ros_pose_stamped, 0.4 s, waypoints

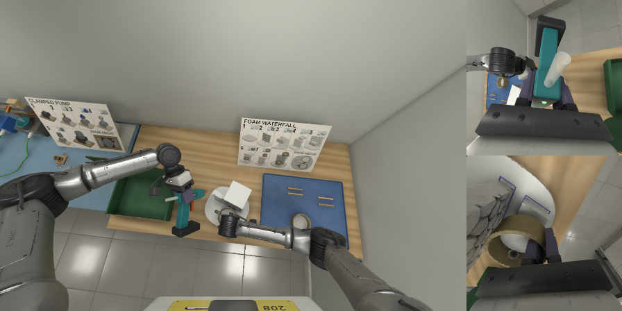R 210 15 100, 0 0 -100, -95 -31 0, 10. L 306 176 322, -72 -23 -65, 24 80 -55, 32. Base. Head 0 69. Camera 216 0 982, 36 0 -93, 0 -100 0
right_pose: {position: {x: 0.2097, y: 0.0148, z: 0.0996}, orientation: {x: 0.810, y: -0.586, z: 0.000, w: 0.002}}
right_gripper: {position: 0.0099}
left_pose: {position: {x: 0.3064, y: 0.1756, z: 0.3224}, orientation: {x: -0.229, y: -0.879, z: 0.223, w: 0.354}}
left_gripper: {position: 0.0318}
base: {forward: 0.0000, left: 0.0000, turn_left: 0.000}
head: {pan: -0.001, tilt: 1.201}

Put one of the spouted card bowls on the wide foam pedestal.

right_pose: {position: {x: 0.2100, y: 0.0153, z: 0.0952}, orientation: {x: 0.810, y: -0.587, z: 0.000, w: 0.002}}
right_gripper: {position: 0.0075}
left_pose: {position: {x: 0.3067, y: 0.1759, z: 0.3232}, orientation: {x: -0.228, y: -0.878, z: 0.224, w: 0.357}}
left_gripper: {position: 0.0003}
base: {forward: -0.0001, left: -0.0001, turn_left: 0.000}
